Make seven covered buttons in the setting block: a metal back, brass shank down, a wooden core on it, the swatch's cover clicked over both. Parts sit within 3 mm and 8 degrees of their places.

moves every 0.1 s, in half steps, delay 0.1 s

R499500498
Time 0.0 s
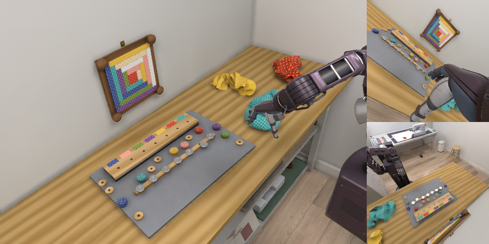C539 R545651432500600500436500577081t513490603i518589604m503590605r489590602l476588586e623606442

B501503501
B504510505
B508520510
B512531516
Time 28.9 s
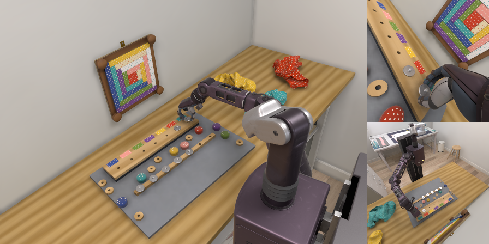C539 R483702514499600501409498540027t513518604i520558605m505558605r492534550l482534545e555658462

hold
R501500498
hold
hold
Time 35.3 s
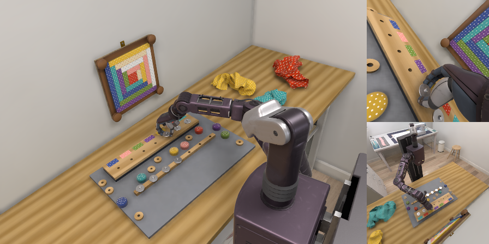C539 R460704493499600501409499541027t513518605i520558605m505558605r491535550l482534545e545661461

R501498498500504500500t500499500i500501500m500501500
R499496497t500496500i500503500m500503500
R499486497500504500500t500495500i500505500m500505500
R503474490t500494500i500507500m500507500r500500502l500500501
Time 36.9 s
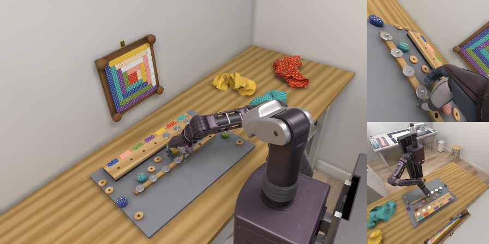C539 R473705458498600501411498545042t512512605i520566605m505566605r491534555l482533550e561662460

R499512497
hold
hold
hold
R498498499500498500500t500505500i500495500m500495500
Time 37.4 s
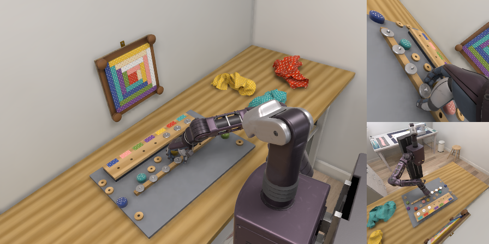C539 R473707458499600501411498545042t512512605i520566605m505566605r491534555l482533550e561663460

R498498499500496500500
Rt500505500i500495500m500495500
R501500498500496500500t500505500i500495500m500495500
Rt500505500i500496500m500495500
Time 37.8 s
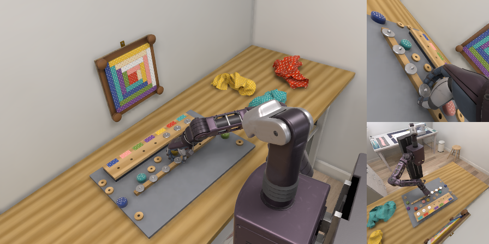C539 R473707458499600501410498543032t512517605i520561605m505561605r491534555l482533550e561663460

R499498497t500501500i500499500m500499500
R499492497501498498500t501505499i499498500m500498499r500500499l500500499
R498484499t501506499r500500497l501500498
R499472497t501508499i499496500m500496499
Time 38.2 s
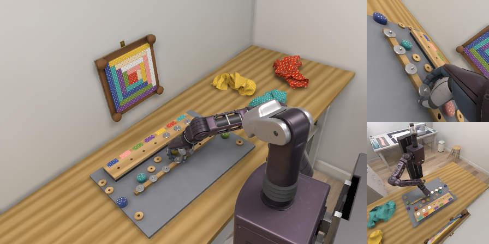C539 R473706458499600501409499542029t513518605i520559606m505560605r491534555l482533550e561663460

R496464502t500507499i500496499l501500498e500482504
R478456522r500500498l500500498e483480506
R456458544500502500500m500496499r500500498l500500498
R441466558
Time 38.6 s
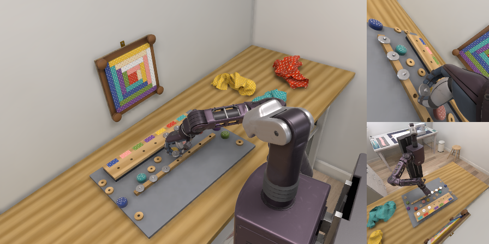C539 R470699461499600501409499542028t513519605i520559605m505559605r492534552l482533547e560660461

R434480566500504500500
R433490567
R434500566502504501500r500501499l500501499
R444506556
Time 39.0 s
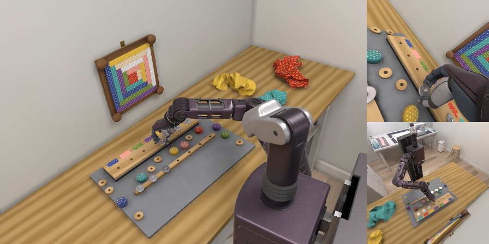C539 R457695475499600500410499543028t513519605i520558605m505559605r492534551l482533546e547659461

R458510540
R478506522502502501500
hold
hold
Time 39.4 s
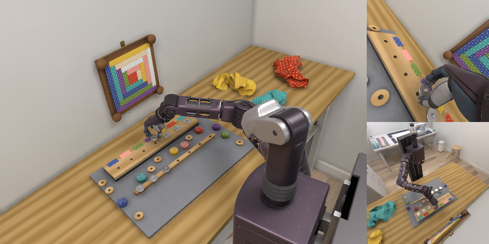C539 R449697482499600501411499545028t513519605i520558605m505559605r492534550l482534545e537660460

hold
hold
R499514497
R499526497
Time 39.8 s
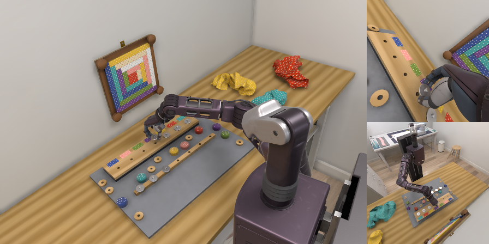C539 R449697482499600501411499545028t513519605i520558605m505559605r492534550l482534545e537660460

R499526497
R499518497
R499514497
R501512498
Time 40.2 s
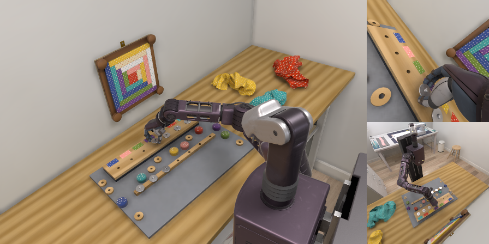C539 R449702482499600501411499545028t513519605i520558605m505559605r492534550l482534545e537663459

hold
hold
hold
R501500498500498500500t500503500i500498500m500498500
Rt499500500i500499500m500499500
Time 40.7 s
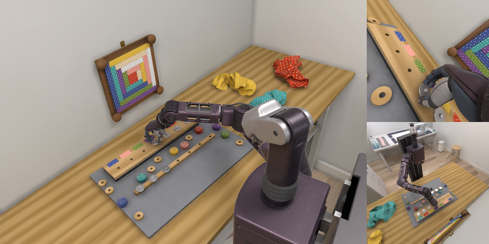C539 R449703482499600501411499545028t513519605i520558605m505559605r492534550l482534545e537663459

R501500498500496500500t500498500i500502500m500502500
R501498498t500496500i500504500m500504500
R501486498502496501500t500493500i500508500m500507500r500500501l500500501
R502474492t500493500i500506500r500499503l500499502
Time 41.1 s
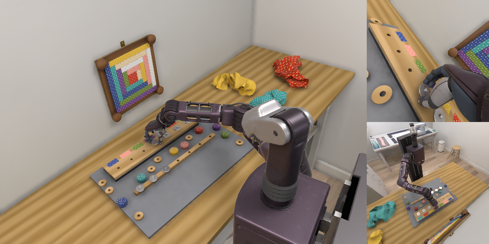C539 R449703482499600501410499543031t513517605i520561606m505561606r492534550l482534545e537663459

R511470460t500496500r500499504l501499503e521484508
R524474426500502500500t500499500r500500504
R534484406t500501500m500500499r500500502l501499502
R536492398r500500502
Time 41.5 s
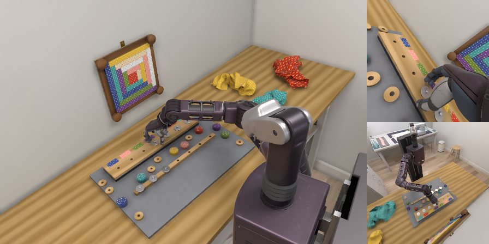C539 R452699475499600502409498542043t512511605i520566606m505567606r492534554l482533548e541661460

R537502397498502499500l500500501
R535508400498504499500
R529516415e511500502
R520520438500502500500l500500501e508496502
